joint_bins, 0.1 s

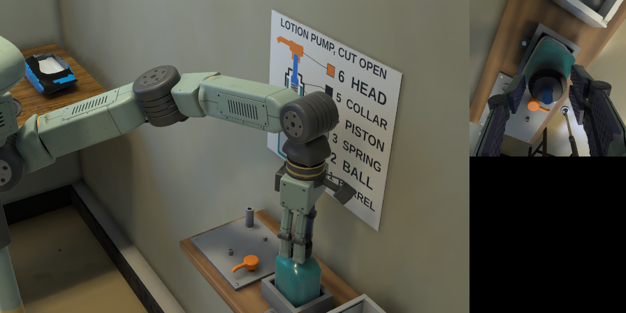R joints 43 110 88 57 73 102 -20, 406 -605 152, 0 0 -100, -99 -13 0, 53. Torso joints 570. Camera -367 -1035 871, 68 51 -53, 60 -80 0

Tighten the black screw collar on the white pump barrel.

128 130 131 128 125 126 87 113 128
